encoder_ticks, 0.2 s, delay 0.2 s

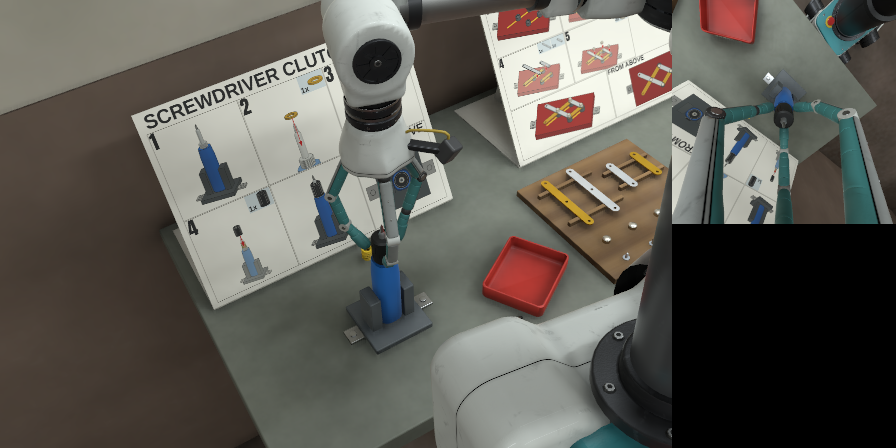R joints 100 26 -88 108 -86 92 151, 432 10 157, 0 0 -100, -35 93 0, 34, tips 0 -24 199, 20 12 200, -20 12 200. Torso joints 278. Camera -134 211 816, 68 -17 -71, -34 -93 -10
3183,2347,1043,3272,1073,3098,3761,34,0,-24,199,20,12,200,-20,12,200,278

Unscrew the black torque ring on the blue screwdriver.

3185,2347,1041,3269,1074,3096,3910,11,0,-17,199,15,9,199,-13,8,200,278
